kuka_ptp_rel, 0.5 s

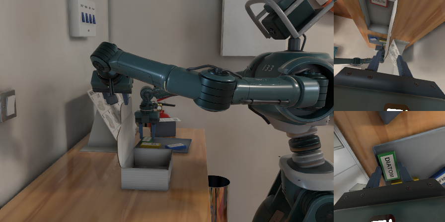R joints 74 50 -84 57 -98 80 -74, 551 -445 30, 0 -4 -100, -99 14 0, 46. L joints 93 35 -78 61 -51 81 -65, 587 123 297, 0 -75 -66, 100 -3 2, 44. Torso joints 434. Base. Camera 387 1220 480, 4 -98 -19, -100 -5 1

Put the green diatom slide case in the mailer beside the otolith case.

R: PTP_REL {A1 -0.45, A2 -0.15, A3 0.01, A4 -0.43, A5 0.06, A6 -0.70, A7 -0.15}
R: GRIP(38.3)
L: PTP_REL {A1 0.03, A2 -0.14, A3 -0.03, A4 -0.12, A5 -0.03, A6 0.01, A7 0.03}
